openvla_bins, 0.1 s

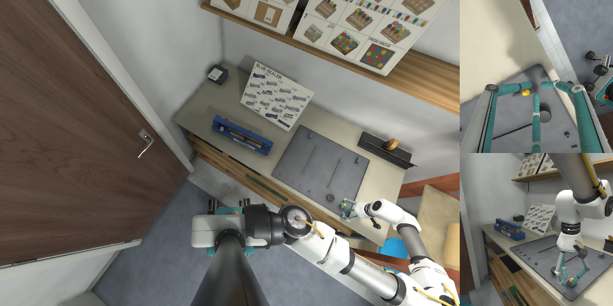R 658 326 1002, 5 30 95, -100 -3 6, 24, tips 0 -18 199, 16 9 199, -16 9 199. Base. Camera 1100, -1 -36 -93

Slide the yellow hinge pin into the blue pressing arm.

131 123 129 114 120 131 29 128 130 127 125 126 127 131 126 127 128 128 128
